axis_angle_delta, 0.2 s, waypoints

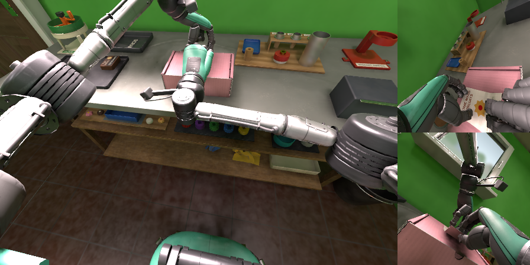R 630 108 102, 83 0 -55, 55 0 83, 0, tips 15 39 125, 23 54 125, 6 54 126, -10 43 56, -22 42 51. L 711 108 90, 0 0 -100, -71 70 0, 34, tips 15 -22 125, 24 -71 125, 6 -71 125, -10 -40 66, -21 -39 60. Base. Head 10 41. Camera 175 15 362, 58 13 -80, 17 -98 -4

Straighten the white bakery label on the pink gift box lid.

right position: 0.0 0.0 0.0; gripper: 0.8; thumb: 0.0 -0.5 -0.1; index: 0.0 0.6 0.0; middle: 0.0 0.7 0.0; ring: 0.0 -0.1 0.1; little: 0.1 -0.1 0.1
left position: 0.1 0.0 -0.6; rotation: 0.40 0.88 0.25 0.1; gripper: 3.3; thumb: 0.0 -0.1 0.0; index: 0.0 0.0 0.0; middle: 0.0 0.0 0.0; ring: 0.0 -0.1 -0.1; little: -0.1 -0.1 -0.1
base: 0.0 0.0 0.0
head: 0.3 -0.2
